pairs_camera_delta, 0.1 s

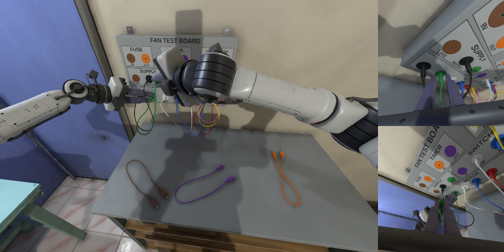R -99 -143 438, -54 -24 81, 47 71 52, 11. L -180 -128 616, 65 -10 75, 57 -59 -57, 26. Base. Head 0 40. Camera 504, 0 -77 -64

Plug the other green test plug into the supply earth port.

R: position x=+1 y=-1 z=+2 rotation rx=+0.0 ry=+0.6 rz=-0.8 grip=-11 | L: position x=-3 y=+0 z=-4 rotation rx=-0.1 ry=+0.0 rz=+0.1 | base forward=+0 left=+0 turn_left=+0.0
